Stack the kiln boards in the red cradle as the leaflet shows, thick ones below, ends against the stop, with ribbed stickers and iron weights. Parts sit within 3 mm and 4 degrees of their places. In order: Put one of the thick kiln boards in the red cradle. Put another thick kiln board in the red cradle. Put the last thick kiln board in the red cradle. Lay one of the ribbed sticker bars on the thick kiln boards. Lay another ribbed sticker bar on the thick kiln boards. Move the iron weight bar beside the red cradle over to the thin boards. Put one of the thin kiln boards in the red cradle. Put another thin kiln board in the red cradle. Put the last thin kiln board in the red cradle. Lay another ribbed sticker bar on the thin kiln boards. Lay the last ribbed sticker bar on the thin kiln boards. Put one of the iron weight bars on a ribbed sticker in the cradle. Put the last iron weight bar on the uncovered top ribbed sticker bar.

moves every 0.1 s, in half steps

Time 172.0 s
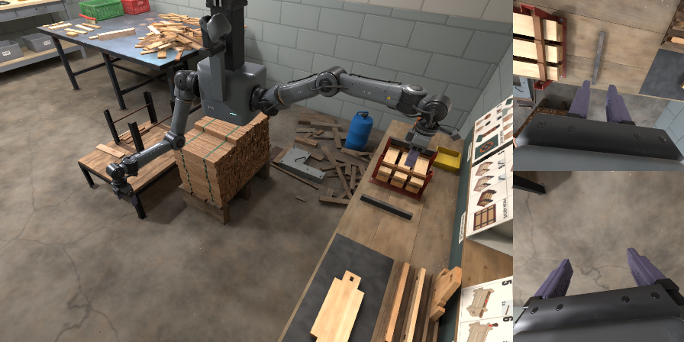C541 R329788508500600500589500455094e386735578 L640659444500600499447499415030e572610504

hold
L503502498500500500505
L517510489
L529526482
L525560484502500499500
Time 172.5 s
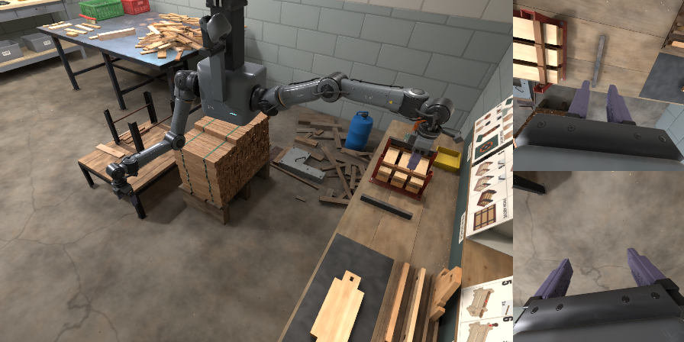C541 R329788508500600500589500455094e386735578 L643662442500600500447500415035e575617501

L517592489
L508608495
L504612500
L503608498
L502604499
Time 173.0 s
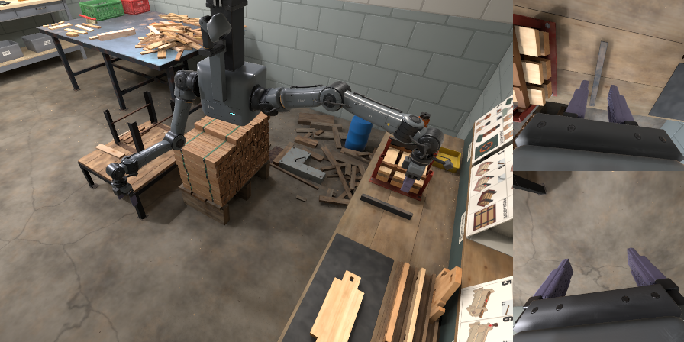C541 R329788508500600500589500455094e386735578 L646690441500600501447501415035e578624499

L500584500
L500556500
L502528499
hold
hold
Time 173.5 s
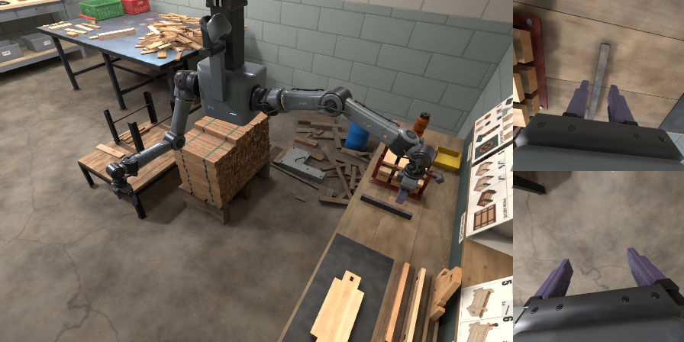C541 R329788508500600500589500455094e386735578 L646704441500600501447501415035e579628498

hold
L477516512
L459536525
L464554522
L479568515
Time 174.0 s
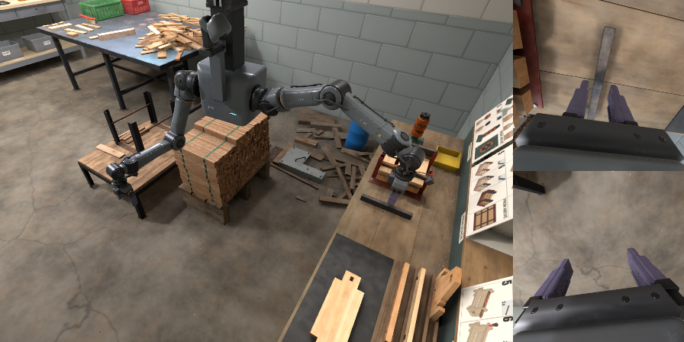C541 R329788508500600500589500455094e386735578 L640711444501600500447501415035e577622500

L490562506
L497546502
L500524500
L500508500
hold
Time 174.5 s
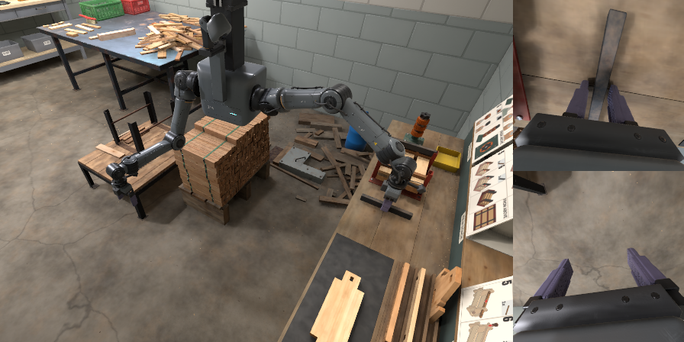C541 R329788508500600500589500455094e386735578 L639721445500600500447501415035e578625499

hold
L500500500500500500465
hold
hold
hold
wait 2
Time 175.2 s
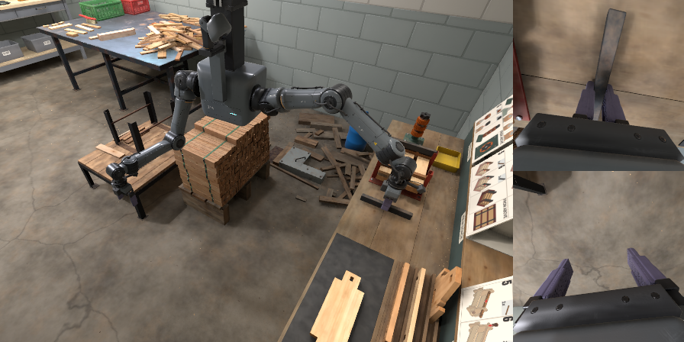C541 R329788508500600500589500455094e386735578 L639721445500600500447501415018e578625499

L500496500
L500476500
L501450502
L508418502
L515396509
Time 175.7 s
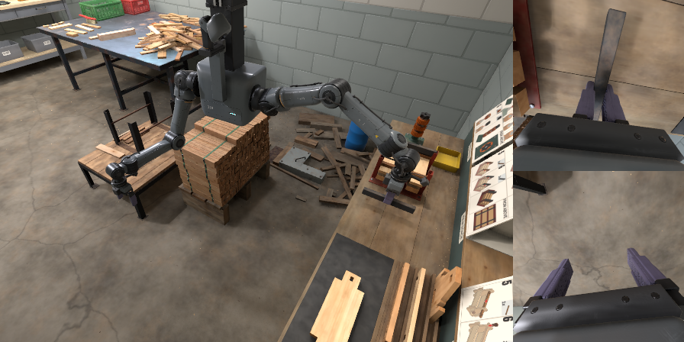C541 R328788509500600500589500455094e386735578 L639710447500600501447501415018e577621501

L525396525
L533408541
L541424557
L549438566
L555452572
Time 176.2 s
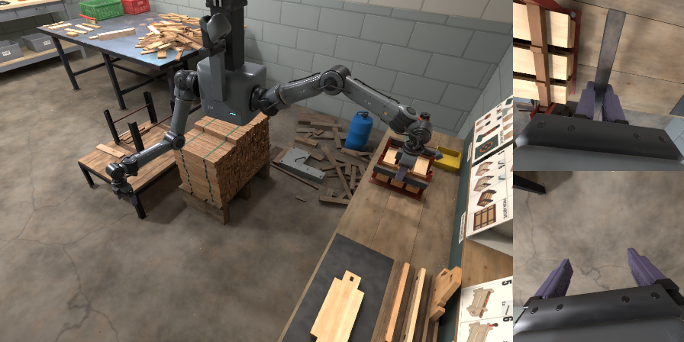C541 R328788509500600500589500455094e386735578 L649690461500600500447500415018e577611509

L557464575500500500500
L557476580
L556486578
L545490561
L533492541
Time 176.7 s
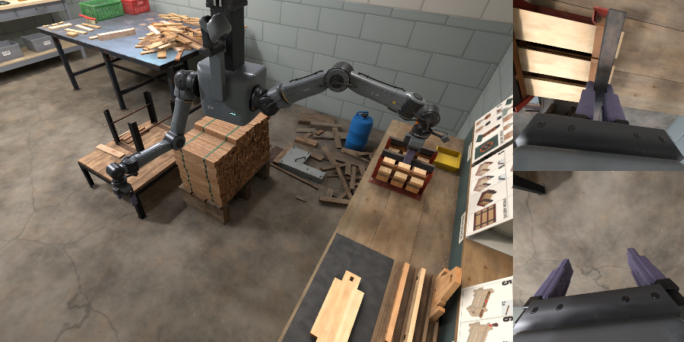C541 R328788509500600500589500455094e386735578 L663686480500600500447500415018e583612519

L517494520
hold
hold
hold
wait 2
L503492498
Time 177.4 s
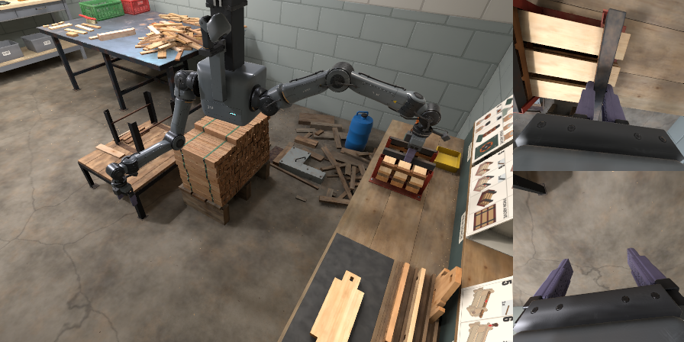C541 R328788508500600500589500455094e386735578 L664686482500600500447500415018e584612520

hold
L503492498
hold
hold
hold
L502504499
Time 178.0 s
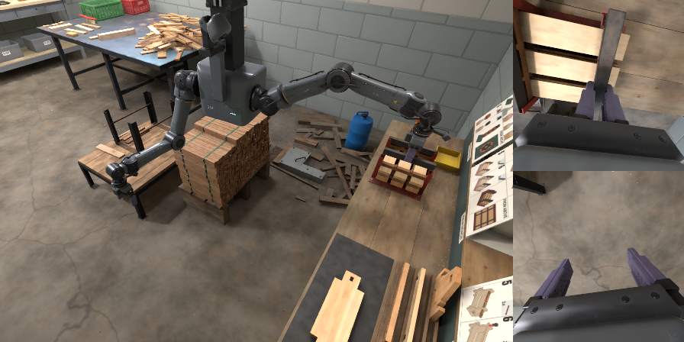C541 R328788508500600500589500455094e386735578 L664686482500600500447500415018e584613520

L502514499
L500522500
L502522499
L502526499
L502528499
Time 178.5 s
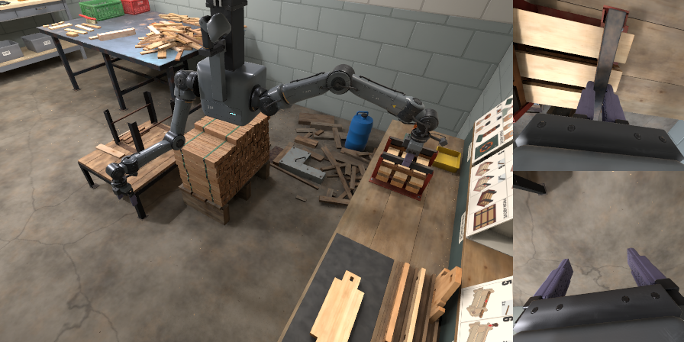C541 R328788508500600500589500455094e386735578 L664693482500600500447500415018e585615519

L502516499
L502500499
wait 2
L502498499500500500514
L502498499500500500512
hold
L500498500
hold
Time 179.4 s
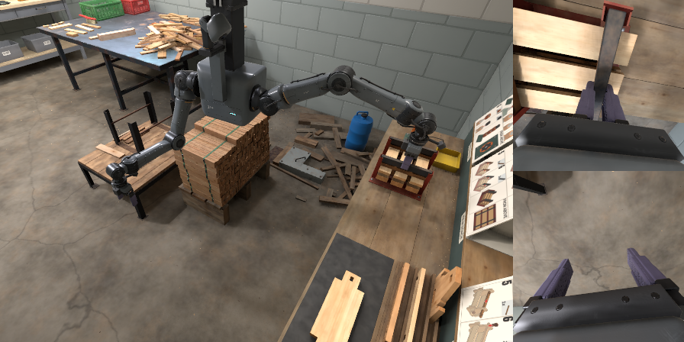C541 R328788508500600500589500455094e386735578 L664696482500600500447500415018e586616519

hold
hold
hold
hold
hold
L500488500
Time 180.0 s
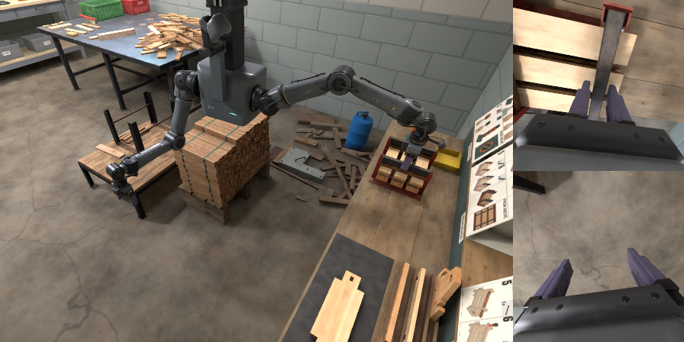C541 R329788508500600500589500455094e386735578 L664696482500600500447500415030e586615519

L500464500
L504434502500500500530
L509410504
L520400509
L535402518
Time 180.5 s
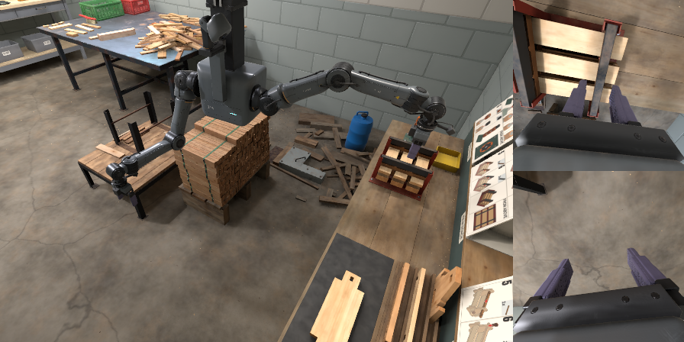C541 R329788508500600500589500455094e386735578 L667677483500600500447500415048e585613520

L543428523
L544464525
L532492518
hold
hold
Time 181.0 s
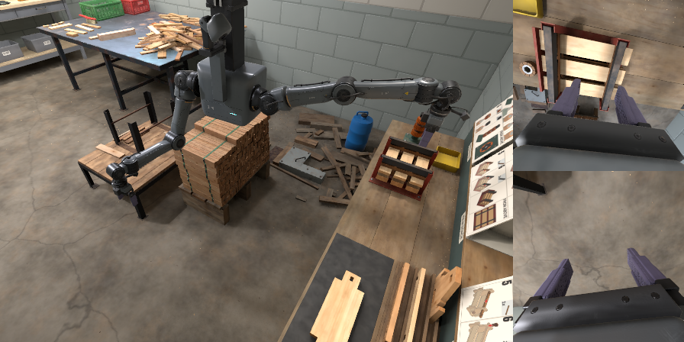C541 R329788508500600500589500455094e386735578 L675667488500600500447500415060e593628521

L500500500
hold
hold
hold
hold
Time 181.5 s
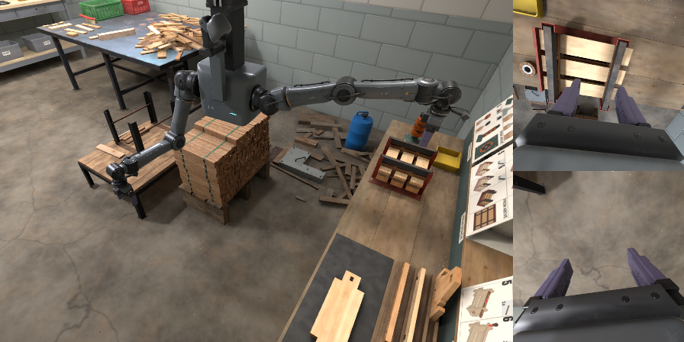C541 R329788508500600500589500455094e386735578 L675667488500600500447500415060e593627521

hold
hold
hold
hold
hold
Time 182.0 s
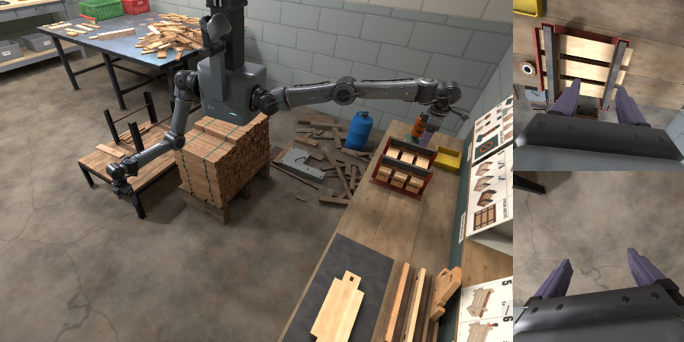C541 R329788508500600500589500455094e386735578 L675667488500600500447500415060e593628521

done
